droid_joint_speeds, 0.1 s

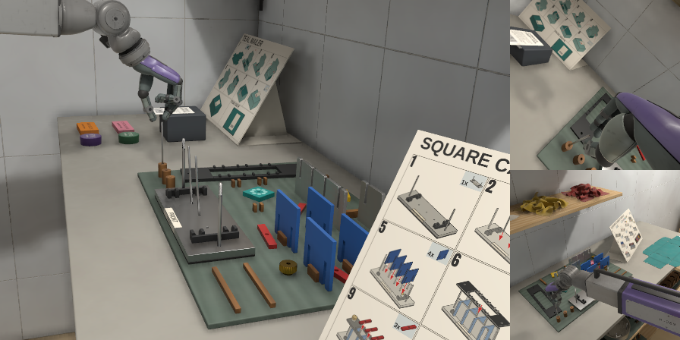R joints -6 86 112 -2 -49 4, 748 81 950, 0 0 -100, 100 5 0, 12, tips 14 28 122, 17 58 121, 4 52 121, -9 31 78, -19 32 70. Torso joints 690. Base. Camera 388 -1070 1229, 43 84 -32, 90 -44 4

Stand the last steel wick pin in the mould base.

[0.01, -0.10, 0.012, 0.00, 0.10, -0.01, 0.87, 0.000, 0.000, 0.000, 0.000, 0.000, 0.000, 0.000, 0.000, 0.000, 0.000, 0.000, 0.000, 0.000, 0.000, 0.000, 0.000, 0.000, 0.000, 0.00]
